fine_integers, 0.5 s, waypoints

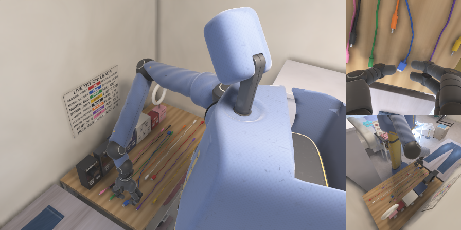R 503 -193 33, 1 3 -100, -100 5 -1, 31, tips 0 -28 159, 15 26 160, -15 26 160. Base. Camera 96 514 1234, 19 -76 -61, -96 -28 4
50262,-19340,3330,-21467,22593,171,3134,0,-2767,15874,1517,2602,16041,-1517,2632,15976,0,0,0

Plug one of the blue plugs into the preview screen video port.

50019,-19835,2112,-17358,25509,471,3035,0,-2720,15901,1517,2502,16041,-1517,2533,16076,-4,-2,1
